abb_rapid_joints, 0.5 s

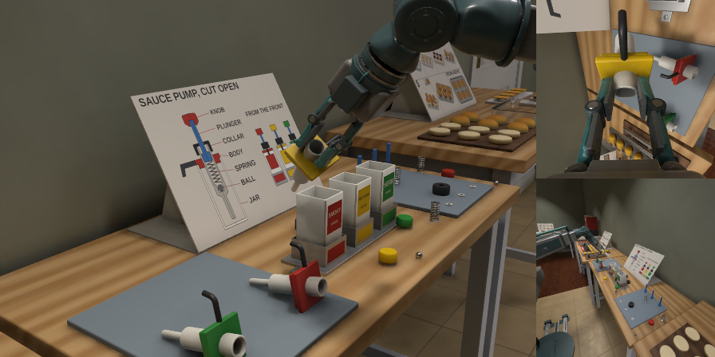R joints -31 101 36 31 -21 -68 -60, 633 267 231, 62 -1 -78, -78 -5 -62, 26. Torso joints 639. Base. Camera 224 931 425, 57 -77 -29, -80 -59 -1
MoveAbsJ [-31.3,101.0,35.8,30.5,-20.6,-68.4,-59.5], vmax, fine, tool0;
g_MoveTo 25.9;
Set_torso [639.4];
Set_base [0.0,0.0,0.0];

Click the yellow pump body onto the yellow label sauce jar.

MoveAbsJ [-17.8,107.2,44.7,39.6,-9.9,-77.5,-24.1], vmax, fine, tool0;
g_MoveTo 0.0;
